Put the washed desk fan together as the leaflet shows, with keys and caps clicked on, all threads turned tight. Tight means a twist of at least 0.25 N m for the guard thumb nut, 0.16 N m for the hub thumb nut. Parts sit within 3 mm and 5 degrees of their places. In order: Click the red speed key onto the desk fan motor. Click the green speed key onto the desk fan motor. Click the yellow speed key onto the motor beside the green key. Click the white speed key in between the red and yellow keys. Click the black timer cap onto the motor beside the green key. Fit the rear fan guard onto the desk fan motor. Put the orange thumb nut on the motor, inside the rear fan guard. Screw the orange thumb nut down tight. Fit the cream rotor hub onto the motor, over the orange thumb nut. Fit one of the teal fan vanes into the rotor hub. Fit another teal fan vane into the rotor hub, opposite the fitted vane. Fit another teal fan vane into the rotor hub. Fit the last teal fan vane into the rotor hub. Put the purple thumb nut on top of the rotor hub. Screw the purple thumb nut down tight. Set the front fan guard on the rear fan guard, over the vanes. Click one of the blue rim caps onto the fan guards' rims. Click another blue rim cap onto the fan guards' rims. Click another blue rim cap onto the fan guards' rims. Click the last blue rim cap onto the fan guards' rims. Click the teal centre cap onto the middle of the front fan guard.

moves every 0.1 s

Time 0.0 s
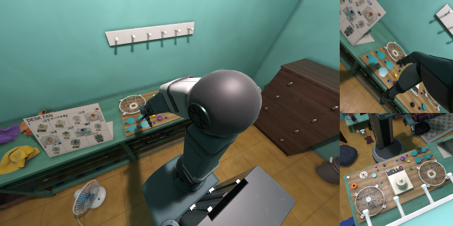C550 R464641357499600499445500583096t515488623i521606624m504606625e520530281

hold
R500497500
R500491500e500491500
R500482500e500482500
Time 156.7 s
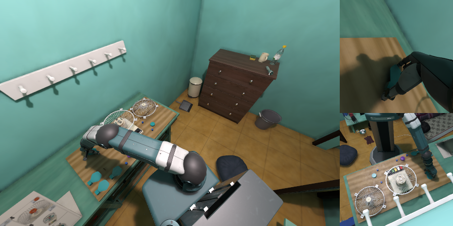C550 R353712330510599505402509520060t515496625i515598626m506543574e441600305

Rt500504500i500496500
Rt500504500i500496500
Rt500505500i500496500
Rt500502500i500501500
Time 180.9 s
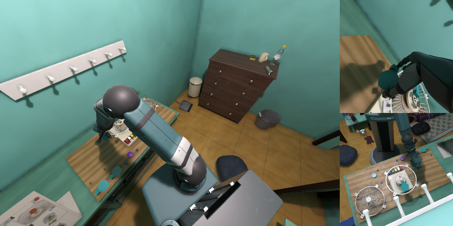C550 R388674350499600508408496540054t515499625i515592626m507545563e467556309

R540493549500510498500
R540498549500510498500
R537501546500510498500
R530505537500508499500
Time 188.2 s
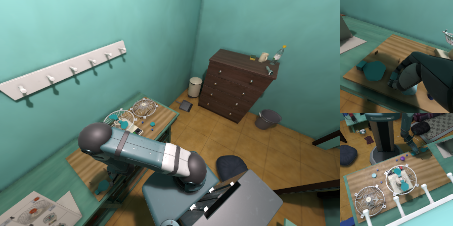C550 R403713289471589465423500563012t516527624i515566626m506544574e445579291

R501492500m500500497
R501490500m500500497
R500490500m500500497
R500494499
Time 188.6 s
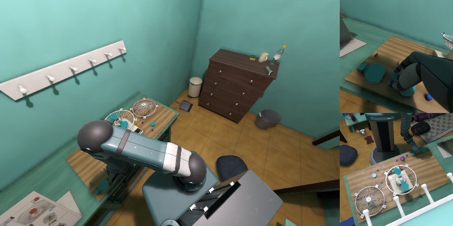C550 R403709289471589465423500564012t515527624i515565626m506544569e446576291

hold
hold
hold
R491495507500501500500
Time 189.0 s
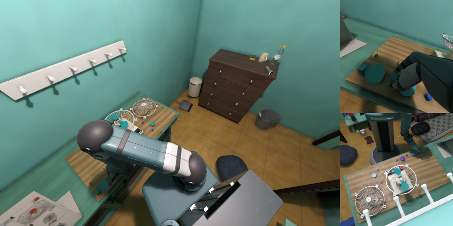C550 R403709289471589465423500564012t515527624i515565626m506544569e446575291

R480491516500503500500
R468492525500504500500
R460496532500505499500
R455499536500505500500
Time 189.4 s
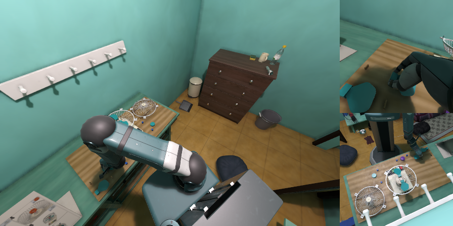C550 R388706300470589467427500568012t515527624i515565626m506544569e448574295

R454500537500505500500
R453501538500505500500
R454502538500504500500
R456504537501504501500
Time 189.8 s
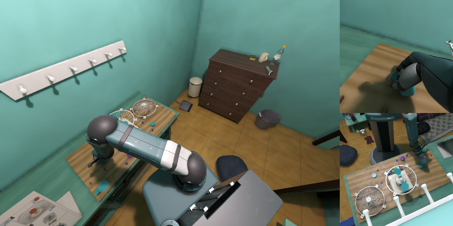C550 R371707313468589469431501572012t515527624i515565626m506544569e446581301

R459506534500503501500
R469508527500503501500
R480509518
R490511510
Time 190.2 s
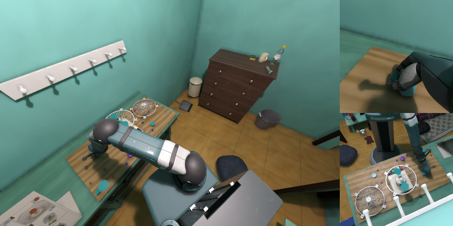C550 R356710324466589470434500575012t515527624i515565626m506544569e443591305

R497511504501499499500
R499507501506493495500
R498501499511485490500
R497499498515478487500
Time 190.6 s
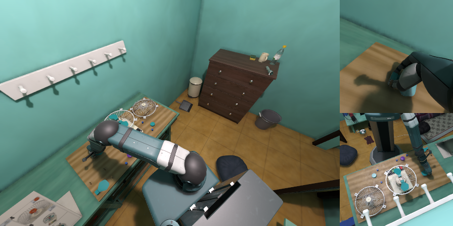C550 R356713324479595476424500565012t515527624i515565626m506544569e442594305

R497499498517474487500
R497499497519472489500
R498499496519472491500
R499500496520471493500
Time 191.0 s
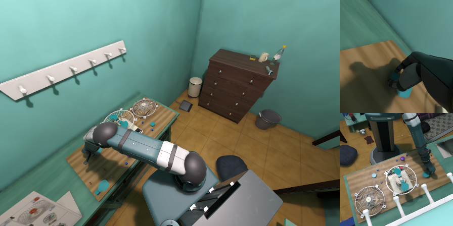C550 R356713324499600499404500529012t516527624i515565626m506544569e442595303

R500500496520471495500
R500500496521471497500
R501501496522472499500
R502502495523473502500
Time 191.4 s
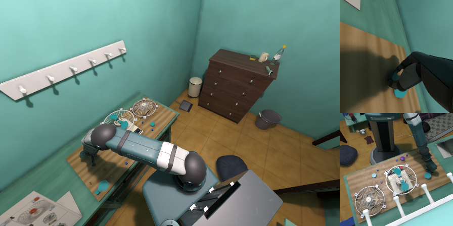C550 R356713324496595530401500488012t516527624i515565626m506544569e441594301

R503502496523474504500
R503502497522478505500
R502502497518483506500t500502500
R502501498511491504500t500501500i500499500
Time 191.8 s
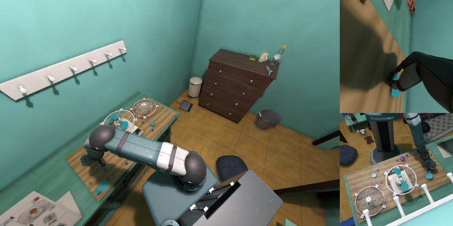C550 R356713323477583552408500460012t515527624i515565626m506544569e441594299

Rt500499500i500501500
Rt500497500i500504500
Rt500495500i500505500
R500500500500500500500t500493500i500508500m500500502
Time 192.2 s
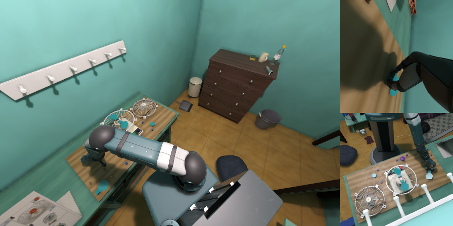C550 R356713323477582553409500459018t515523624i515569626m506544569e441594299

Rt500496500i500506500m500499503
Ri500503500m500499503
Rm500500502
Rm500501503
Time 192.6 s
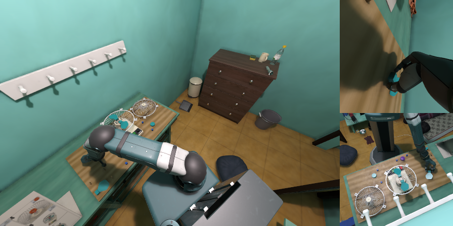C550 R356713323476582553409500459023t515520624i515574626m506543572e441594299

R500499500
R500492500499501500500
R500485501498502500500t500495500i500505500
R500485502492508502500t500483500i500517500
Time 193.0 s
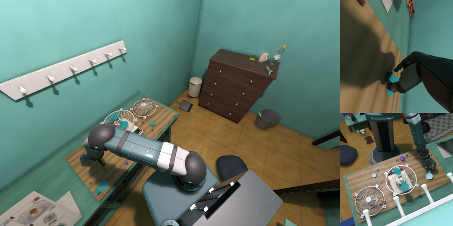C550 R356709323477583551408499461027t515518624i515576626m506544574e441592299

R500488503485515504500t500472500i500528499
R501492505478522505500t500475500
R502493506474526506500t500485499
R504495507472528507500
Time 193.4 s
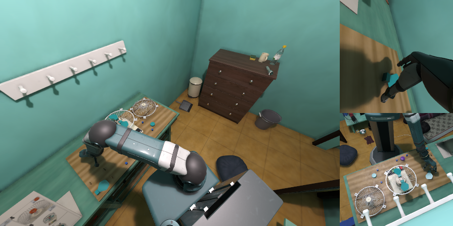C550 R357706324484595528401484496067t515491624i515602625m506544574e443588301

R504496508472528508500
R504497508473528508500
R505497509473528508500
R506499509473528509500
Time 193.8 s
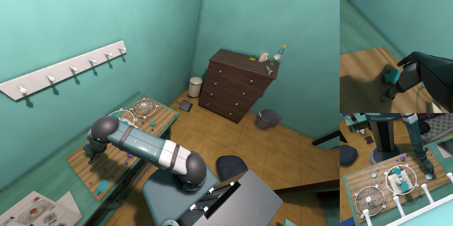C550 R358705326478597497411481542067t515491624i515602625m506544574e444587304

R506500508473528509500
R507501508473528509500
R507501508474527509500
R507502507479522507500
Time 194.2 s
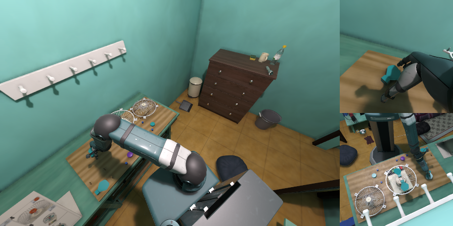C550 R360705328460587473437495578067t515491624i515602625m506544574e445587307

R505502506485516505500
R503501504492508503500
hold
R501499501500500500500
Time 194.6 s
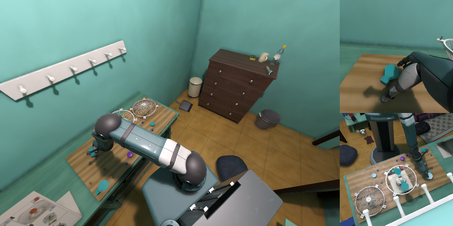C550 R361706329454583469446501584067t515491624i515602625m506544574e445587308

hold
R500500500
hold
R495503502499501500500
R488507506498502501500
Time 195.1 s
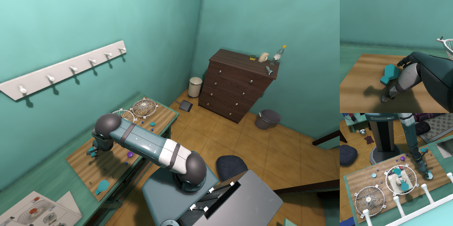C550 R361706330454583469446501584067t515491624i515602625m506544574e445588308

R484510507498503502500
R485511506498502502500
R490511503
R494511500
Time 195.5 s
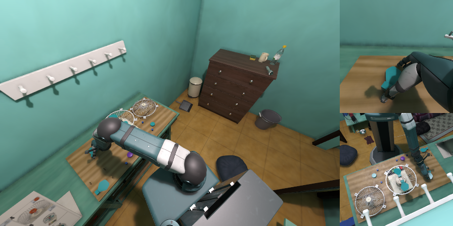C550 R354710332451581468448503586067t515491624i515602625m506544574e443595309

R497509499
hold
R500501500
Rt500506500i500494500
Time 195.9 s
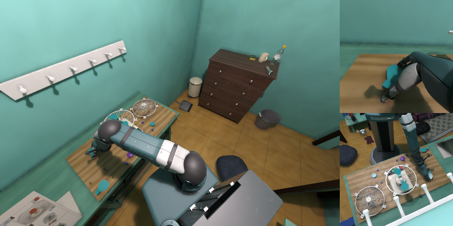C550 R354713331451581468448503585067t515491624i515602625m506544574e443598308

hold
Rt500505500i500494500
Rt500505500i500494500
Rt500506500i500493500
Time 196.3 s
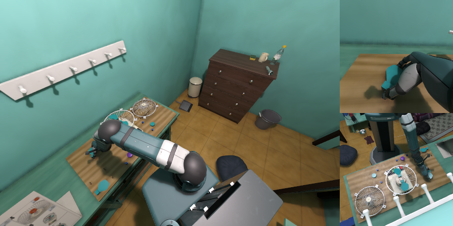C550 R354713331451581468448503585057t515497624i515595625m506544574e443598308

Ri500493500
Rt500504501i500496501m500500499
Rm500500497
hold
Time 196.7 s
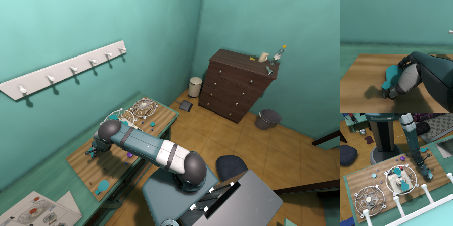C550 R354713331451581468448503585055t515498624i515593625m506544573e443598308

Rm500500497
hold
hold
R499499500505494495500
R498499500511487490500
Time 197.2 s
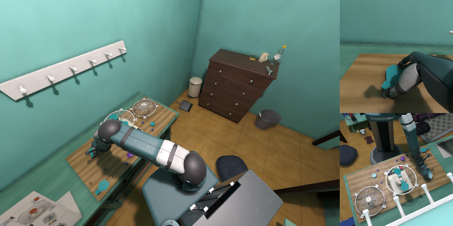C550 R354713331454583468446502584055t515499625i515593625m506544570e443598308

R497499499514482486500
R496499499515479484500
R496498498516476484500
R497499498516475486500
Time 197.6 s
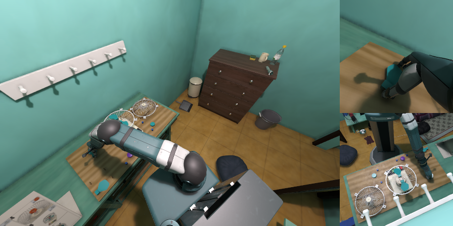C550 R353713331478595477426500568055t516498625i515593625m506544570e442597308

R498499497517475489500
R498499497517474491500
R498499497518474492500
R499500497518474494500
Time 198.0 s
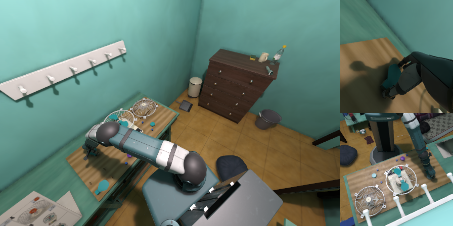C550 R353713331500600500405500532055t516499625i515593625m506544570e442598306

R500501496519474496500
R500501496520474498500
R501501496520474500500
R502501496521475501500
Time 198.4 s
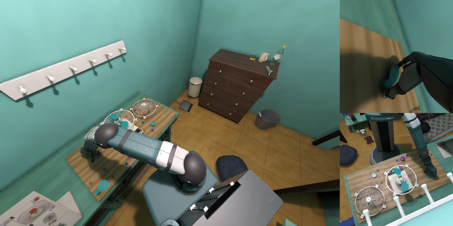C550 R353713331498596528400499494055t515499625i515593625m506544570e441598304

R503501497522477503500
R503502497523478506500
R503503497524480508500
R504503497524482509500
